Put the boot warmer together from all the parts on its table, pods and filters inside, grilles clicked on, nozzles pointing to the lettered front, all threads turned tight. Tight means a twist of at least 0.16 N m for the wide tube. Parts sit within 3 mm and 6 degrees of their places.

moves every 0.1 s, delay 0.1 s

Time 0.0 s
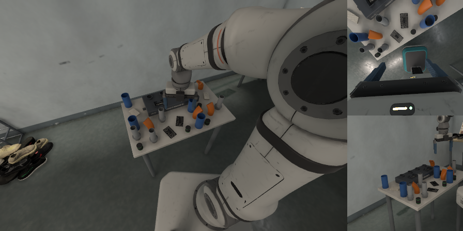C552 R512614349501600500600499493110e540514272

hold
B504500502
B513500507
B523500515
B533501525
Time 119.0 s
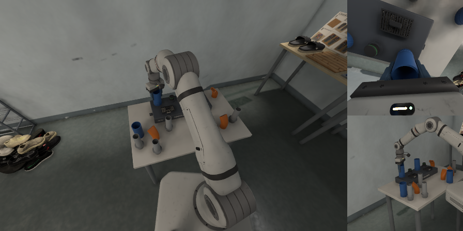C552 R477660415501600500420501439055e509559339

hold
hold
hold
R500500500500500500510
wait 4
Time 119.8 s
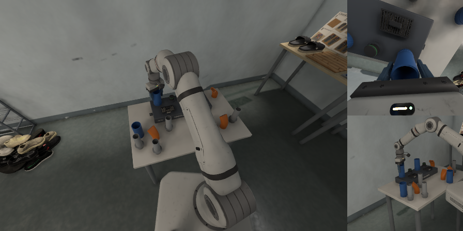C552 R477660415501600500420501440065e509559339

hold
R500499499500496500500
R501500499500484500500
R501500499500471500500
R501500499500459500500
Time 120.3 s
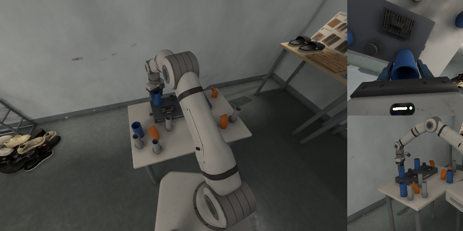C552 R477660414501600500427501432065e509559339

R500500500500452500500
R500500500500449500500
R500500500500448500500
R500500499500448500500
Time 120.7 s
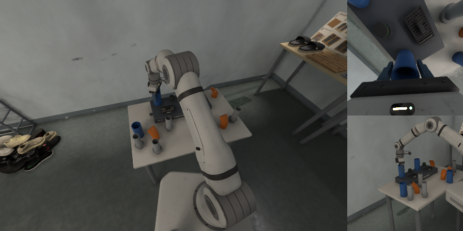C552 R477660414501600500485500401065e509559339

R500500499499448500500
R500500500499447500500
R501500500500447500500
R501499500500448500500
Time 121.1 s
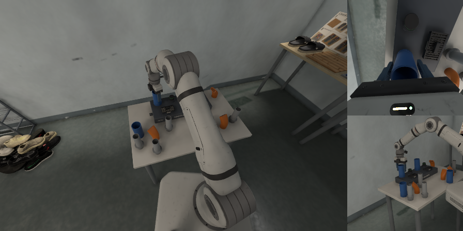C552 R477660414501600499558499419065e509559339

R500499500500448500500
R500500500500448500500
R500500500500450500500
R500500500500456500500
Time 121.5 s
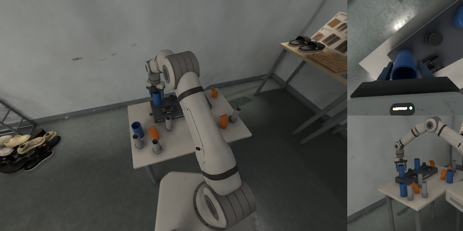C552 R478660414501600500598499483065e509559339

R500500500500466500486
R500500500500481500500
hold
hold
